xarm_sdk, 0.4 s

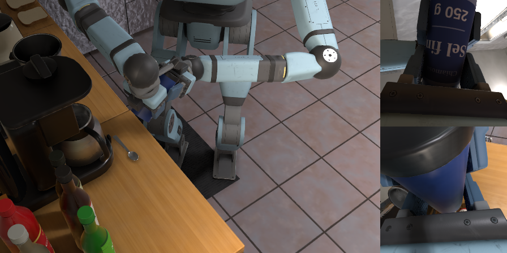R 716 -39 283, -33 -6 -94, 43 88 -21, 55. L 679 -14 312, 88 -30 37, 40 88 -24, 55. Camera 1431 190 1055, -65 -11 -76, -17 99 0
right.set_servo_cartesian([715.7, -38.7, 282.9, -167.7, -15.4, 150.7])
right.set_gripper_position(499)
left.set_servo_cartesian([678.8, -13.7, 312.1, -33.1, 64.0, -54.9])
left.set_gripper_position(497)

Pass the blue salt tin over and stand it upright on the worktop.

right.set_servo_cartesian([715.7, -38.8, 282.9, -167.6, -15.5, 150.6])
right.set_gripper_position(850)
left.set_servo_cartesian([677.8, -13.8, 312.4, -33.0, 64.1, -54.9])
left.set_gripper_position(408)
